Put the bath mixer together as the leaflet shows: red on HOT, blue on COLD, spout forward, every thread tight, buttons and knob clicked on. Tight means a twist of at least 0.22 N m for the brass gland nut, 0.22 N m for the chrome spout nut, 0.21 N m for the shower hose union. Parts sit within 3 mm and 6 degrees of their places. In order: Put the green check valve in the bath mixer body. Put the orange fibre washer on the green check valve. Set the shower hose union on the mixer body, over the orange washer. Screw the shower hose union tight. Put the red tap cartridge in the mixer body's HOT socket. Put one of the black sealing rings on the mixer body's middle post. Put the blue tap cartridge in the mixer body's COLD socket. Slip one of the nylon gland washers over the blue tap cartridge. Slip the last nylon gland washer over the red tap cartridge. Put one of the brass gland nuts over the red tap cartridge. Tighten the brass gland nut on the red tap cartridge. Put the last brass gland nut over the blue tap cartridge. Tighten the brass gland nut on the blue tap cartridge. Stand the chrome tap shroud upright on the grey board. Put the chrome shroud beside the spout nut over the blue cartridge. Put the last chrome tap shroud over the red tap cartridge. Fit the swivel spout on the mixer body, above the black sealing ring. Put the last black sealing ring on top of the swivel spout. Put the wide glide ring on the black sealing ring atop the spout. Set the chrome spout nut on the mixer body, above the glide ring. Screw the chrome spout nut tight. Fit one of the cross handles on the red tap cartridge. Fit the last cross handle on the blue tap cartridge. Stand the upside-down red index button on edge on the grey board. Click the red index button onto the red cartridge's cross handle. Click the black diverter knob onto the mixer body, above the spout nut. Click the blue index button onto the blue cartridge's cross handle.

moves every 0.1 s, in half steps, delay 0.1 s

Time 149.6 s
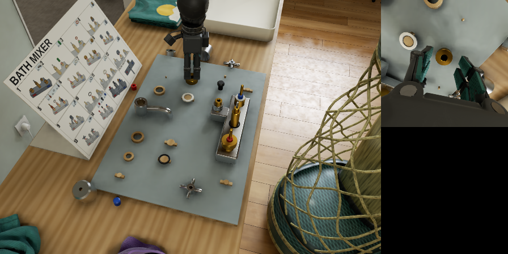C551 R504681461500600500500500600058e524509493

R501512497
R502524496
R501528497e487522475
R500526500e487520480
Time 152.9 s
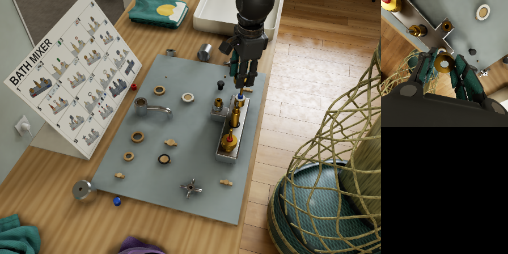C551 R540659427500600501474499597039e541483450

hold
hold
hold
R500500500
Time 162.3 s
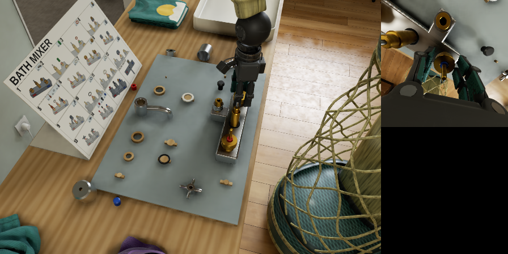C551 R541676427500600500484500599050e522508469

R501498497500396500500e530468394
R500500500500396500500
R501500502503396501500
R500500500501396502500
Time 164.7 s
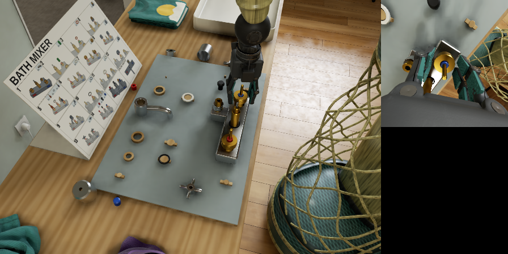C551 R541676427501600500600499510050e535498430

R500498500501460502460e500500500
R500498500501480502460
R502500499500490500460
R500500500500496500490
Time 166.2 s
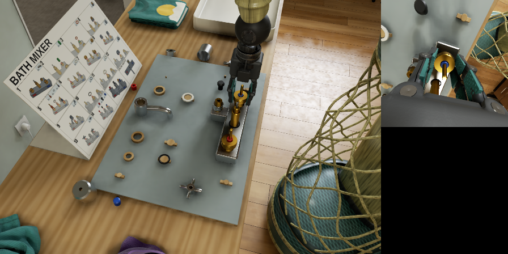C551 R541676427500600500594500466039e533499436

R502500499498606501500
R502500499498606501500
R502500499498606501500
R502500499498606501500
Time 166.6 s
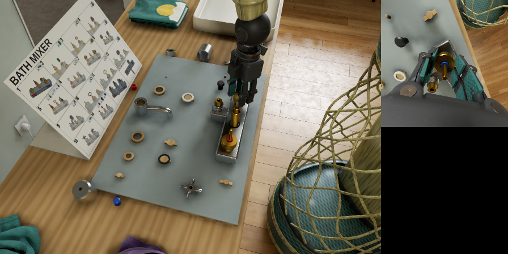C551 R541676427500600500539500408039e527502453

R502502499498606501500
R502502499498606501500e477556617
R502502499498606501500
R502502499497606499500
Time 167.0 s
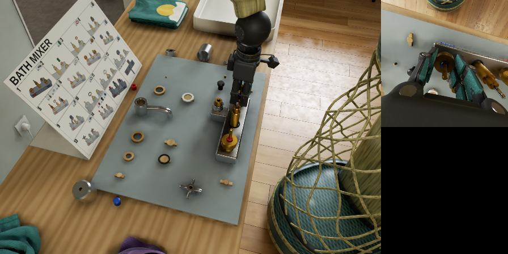C551 R541676426500600501460500408039e521512479

R502502499498606501500e491554586
R502502499498606501500
R502502499498606501500e496552571
R502502499498606501500
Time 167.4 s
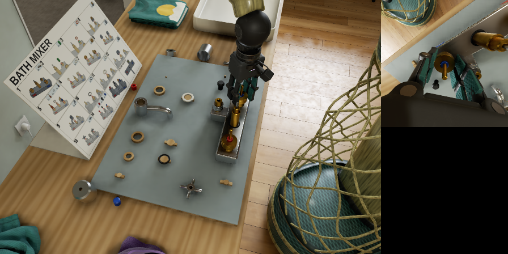C551 R541676426500600501406500466039e519523496

R503502501498606501500e501550561
R503502501499606503500
R503502501499606503500e502548548
R503502501499606503500
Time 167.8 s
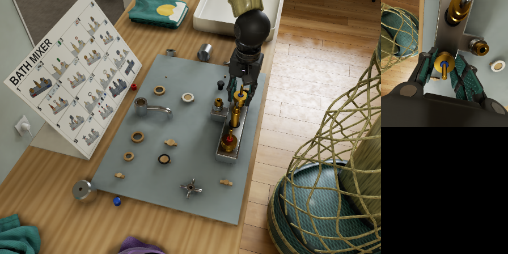C551 R541676426500600500410500544039e519533508

R503502501499606503500e504546540
R503502501501606502500
R503502501501606502500e504542533
R503502501501606502500
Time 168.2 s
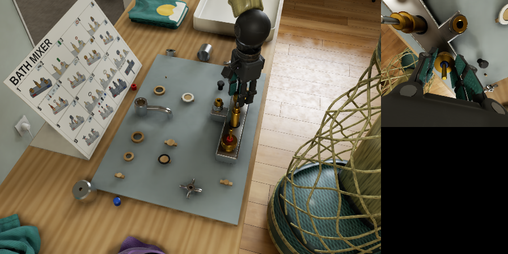C551 R541676426500600500471500596039e519542517

R503502501501606502500e505542527
R503502501500608500500
R503502501500606500500e507538526
R503502501500598500500
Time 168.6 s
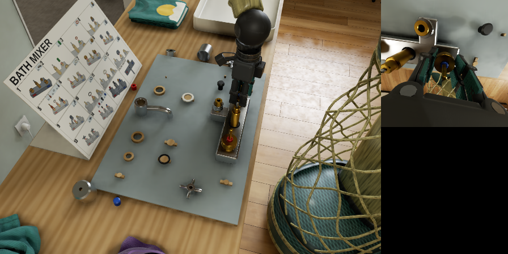C551 R540676426500600500550500587039e521551524

R503502501500562500500
hold
hold
hold
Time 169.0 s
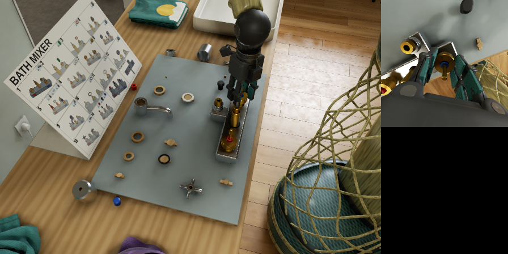C551 R540676426500600500584500554039e522555527

R500500500500500500500
hold
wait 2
R500500500500500500500
hold
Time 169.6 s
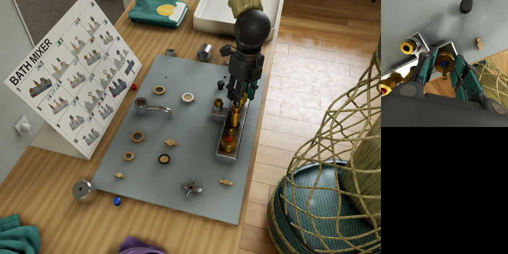C551 R540676426500600500585500553039e522555527

hold
hold
R500500500500498500511
R503500501
R503500501500496500500
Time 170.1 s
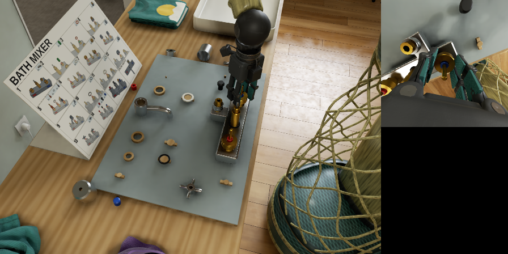C551 R540676426500600500585500553042e522555527

R502500499
R501500497500488500500
R501500497500450500500
R499500498500414500500e493472478
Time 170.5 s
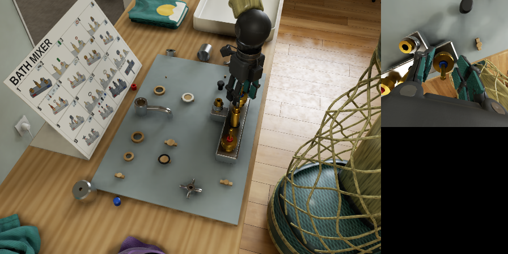C551 R541676427500600500582500557050e522555527

R500500500500398500500
R500498500500396500500e495468473
R499498498500396500500
R500500500502394499500e492462469
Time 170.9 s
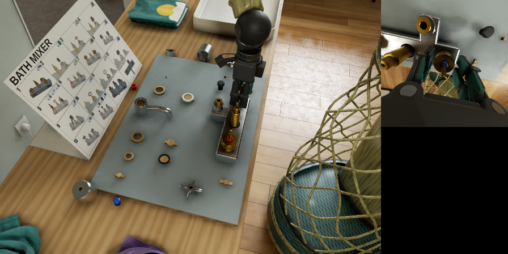C551 R541676426500600500525500597050e520548521

R500498500500394500500
R502498499500396500500e495462463
R502498499501396502500
R499500498500396500500e496460460
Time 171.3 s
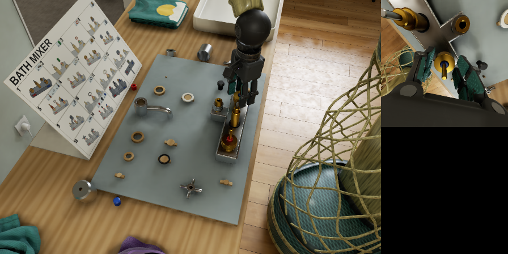C551 R541676427500600500447500585050e519539514

R499500498502396499500
R500498500500394500500e499458453
R502498499500394500500e500460455
R500498500500396500500
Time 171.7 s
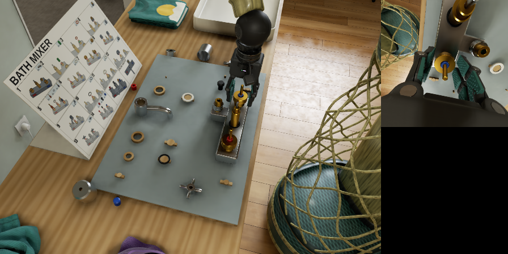C551 R541676427500600500402500521050e518530505

R500498500500396500500e503456441
R499498498500396500500
R499500498501396502500e504456431
R502500499501396502500
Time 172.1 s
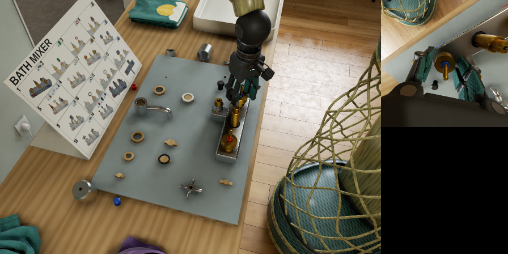C551 R541676426500600499417499445050e519520492

R502498499502396499500e512454419
R500498500502394499500
R499498498500396500500
R501498497500396500500
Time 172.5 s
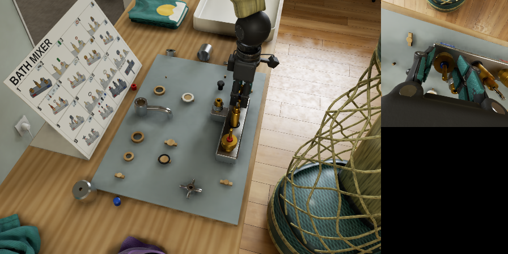C551 R541676427500600500482500402050e522510475

R499498498500396500500
R500500500501396502500
R500500500501396502500
R501500502502396499500
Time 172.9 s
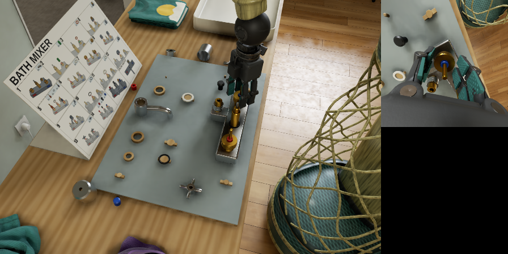C551 R541676426500600499558499418050e527502452

R500498500502396499500
R501498497500396500500
R502500499500398500500
R501500502501404502500
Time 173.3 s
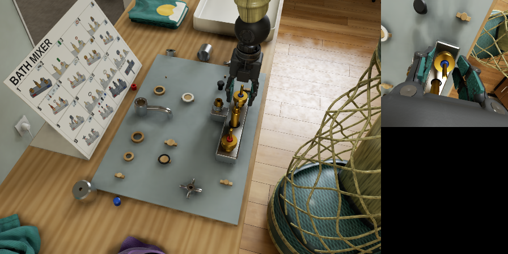C551 R541676426501600500599499485050e533499437

R500500500501434502500
R501500497502466499460e502500492
R500500500502486499460
R500500500500494500460
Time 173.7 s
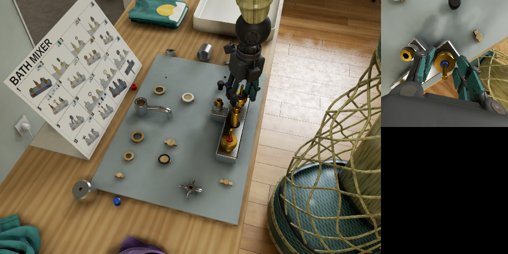C551 R541676426500600500593500536048e535499432

R498500501498498501490
R498500501500500500490
R498500501500502500490
hold
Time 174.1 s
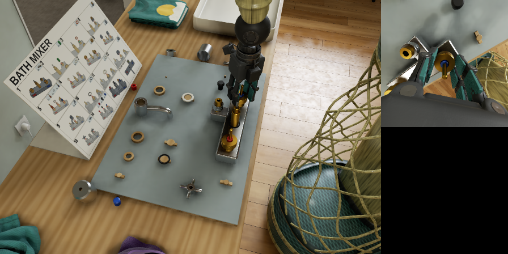C551 R541676426501600500592499539040e535498432

hold
hold
R498500501501546502500
R498500501501590502500
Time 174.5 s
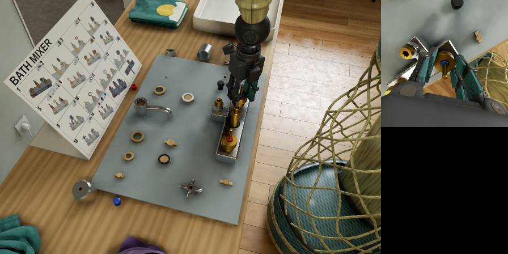C551 R541676426501600500594499535040e534498433

R498500501500606500500
R501500502498608501500
R501500502498608501500
R501500502500606500500e470518588
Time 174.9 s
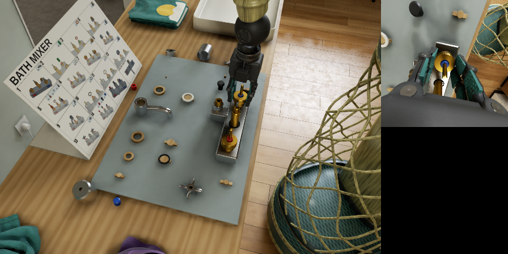C551 R541676426500600500590500456040e531500441

R503500501500606500500e469526600
R503500501500606500500
R503500501500606500500
R504500500498608501500
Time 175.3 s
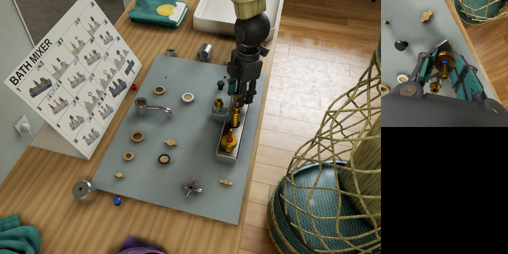C551 R540676426500600500531500405040e524505462

R504500500498606501500e479556613
R504500500497606499500
R504502500497608499500
R503502498497606499500e492554581
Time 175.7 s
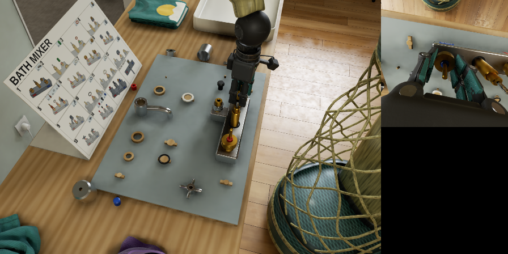C551 R540676427500600501451500413040e520515485

R503502498497606499500
R503502498498606501500e496552569
R503502498498606501500
R503502498498608501500e500550557
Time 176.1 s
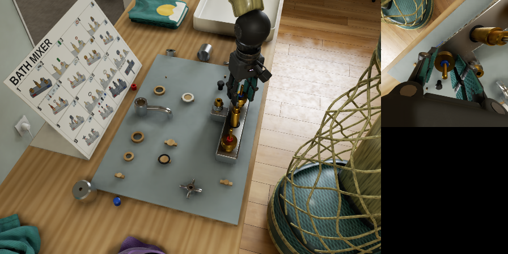C551 R540676427500600501403500475040e519526500

R502502496498608501500
R502502496498606501500e502550548
R502502496498606501500
R501502497498606501500e505546537
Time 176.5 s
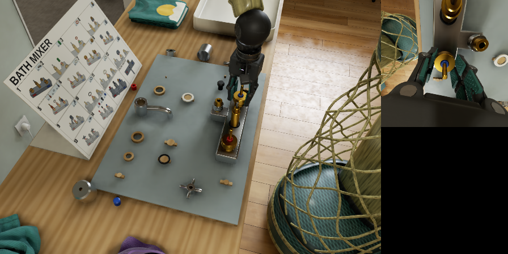C551 R541676427500600500415500553040e519536511

R501502497500606500500e504544533
R501502497500606500500e505544535
R501502497501606502500
R499502498501608502500e505540530
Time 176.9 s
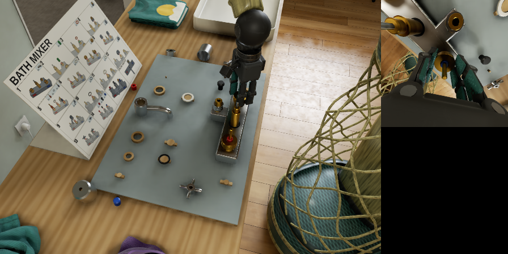C551 R541676427500600500480500598040e520545519

R500502500501608502500
R500502500500608500500e507536526
R500502500500606500500e508538528
R500502500500600500500
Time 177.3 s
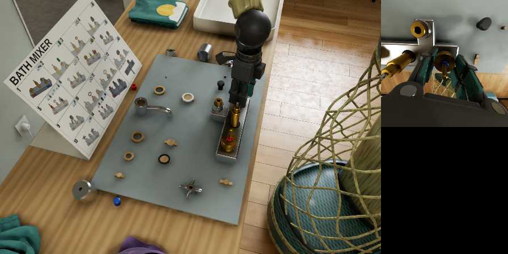C551 R541676426500600500558500582040e521553525

R501502502500562500500
hold
hold
R501502502501500502500
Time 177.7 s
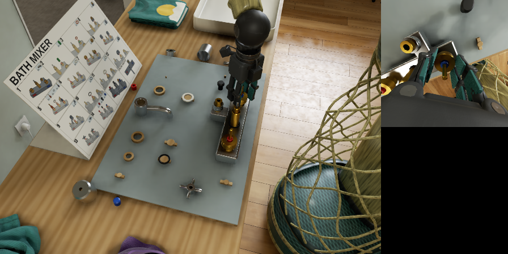C551 R541676426501600500584499555040e522557528

hold
hold
R500500500500500500500
hold
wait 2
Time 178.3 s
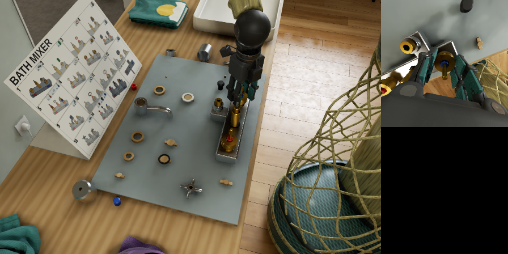C551 R541676426501600500584500554040e522557528

R500500500500500500500
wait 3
R500500500500500500510
hold
R501500502501498502500
hold
hold
R501500502
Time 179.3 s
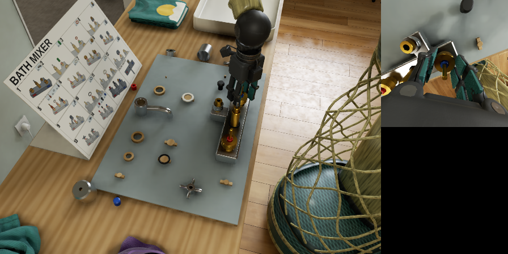C551 R541676426500600500584500554047e522557528

hold
R502500499500472500500
R501500497500428500500e494476483
R499500498500402500500
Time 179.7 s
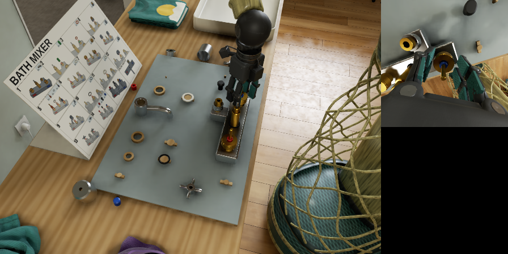C551 R541676427500600500574500567050e522556527

R499498498500396500500e493466478
R500498500502396499500
R503500501502396499500e493468474
R501498497500394500500
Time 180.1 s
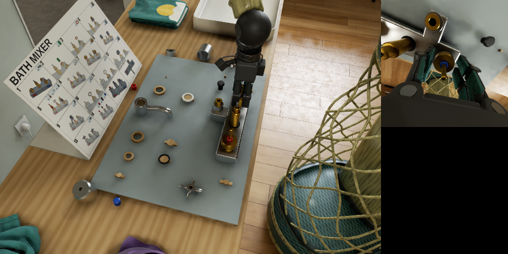C551 R541676427500600500504500600050e520549522

R499498498500396500500
R500498500500396500500e495460463
R502500499502396499500e495466465
R502500499502394499500
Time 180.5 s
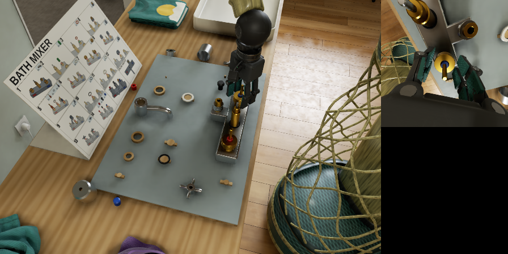C551 R541676426500600500431500573050e519540515

R499498498500394500500e497460462
R500498500500396500500
R500498500500396500500
R499498498500396500500e500456448
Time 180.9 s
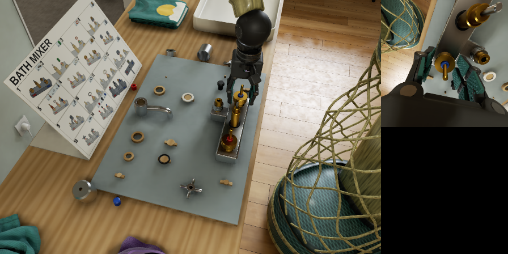C551 R541676427500600500400500501050e518532506

R499500498500396500500
R500500500500396500500e503456441
R502498499502396499500e504456436
R502498499503396501500
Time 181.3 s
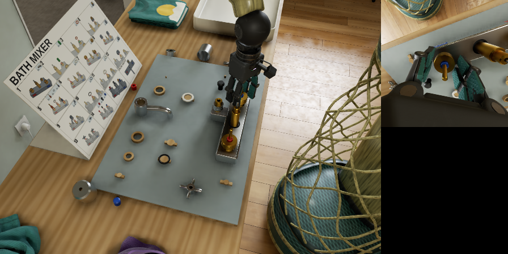C551 R541676426500600499429499429050e519522494

R500498500501396502500
R499498498500394500500e513452416
R500498500500394500500
R500500500500396500500
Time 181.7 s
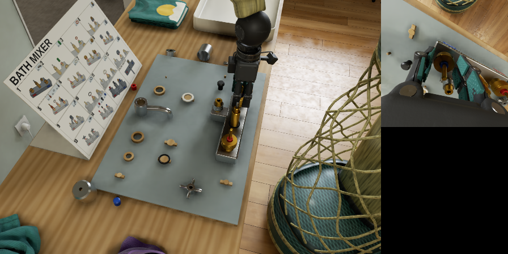C551 R541676426500600499502499400050e521511477

R502500499502396499500
R501498497502394499500
R501498497500394500500
R500498500500396500500
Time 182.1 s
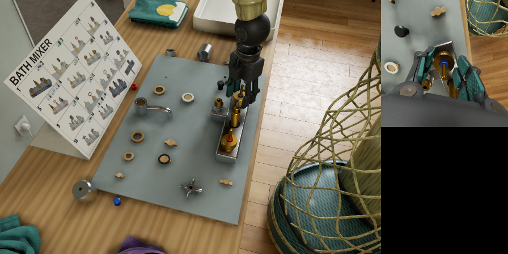C551 R541676426500600500573499432050e527502453

R499500503501396502500
R500500500501398502500
R500500500502398499500
R501498497502418499500
